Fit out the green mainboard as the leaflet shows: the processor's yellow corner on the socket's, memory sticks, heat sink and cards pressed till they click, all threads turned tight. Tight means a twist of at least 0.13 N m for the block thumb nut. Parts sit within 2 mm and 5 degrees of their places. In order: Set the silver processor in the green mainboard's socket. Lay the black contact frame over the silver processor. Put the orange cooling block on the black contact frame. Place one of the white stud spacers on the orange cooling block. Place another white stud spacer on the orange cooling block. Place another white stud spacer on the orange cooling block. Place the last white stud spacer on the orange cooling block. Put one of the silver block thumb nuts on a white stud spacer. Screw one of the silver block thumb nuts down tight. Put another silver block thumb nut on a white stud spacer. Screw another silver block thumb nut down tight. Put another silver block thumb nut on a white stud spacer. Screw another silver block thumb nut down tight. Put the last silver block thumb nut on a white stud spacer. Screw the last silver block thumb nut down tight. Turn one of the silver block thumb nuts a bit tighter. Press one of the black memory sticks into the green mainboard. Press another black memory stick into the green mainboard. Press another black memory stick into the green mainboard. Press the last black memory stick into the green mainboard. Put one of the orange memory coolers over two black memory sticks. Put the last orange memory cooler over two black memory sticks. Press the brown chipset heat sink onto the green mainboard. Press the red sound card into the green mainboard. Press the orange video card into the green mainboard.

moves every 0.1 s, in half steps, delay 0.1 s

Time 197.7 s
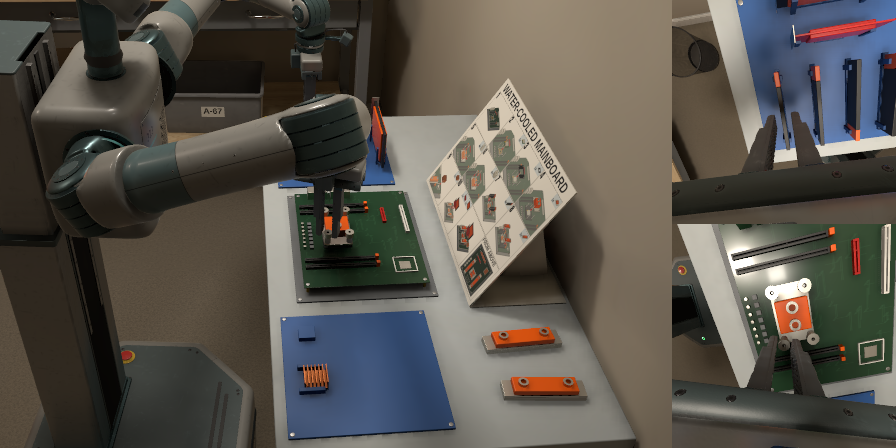C538 R501742545500600499599500484021e496638468 L490741661500600500509500400023e429679721

R497500499500364500500e512536485
R496500497500364500500
R497498499500362500500e511532490
R497498499500362500500
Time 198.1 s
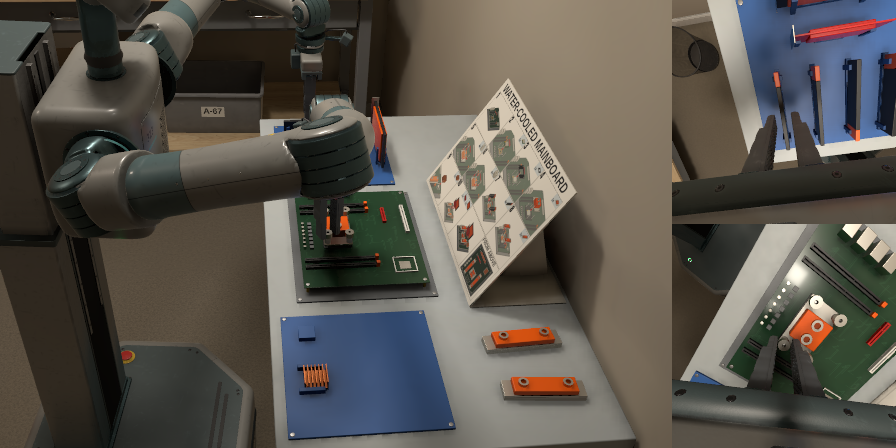C538 R501742545500600500579500562021e499645466 L490742661500600500509500400023e429679721

R499498498500364500500e509530491
R498500496500364500500
R498498496500364500500e507528492
R497500499500364500500
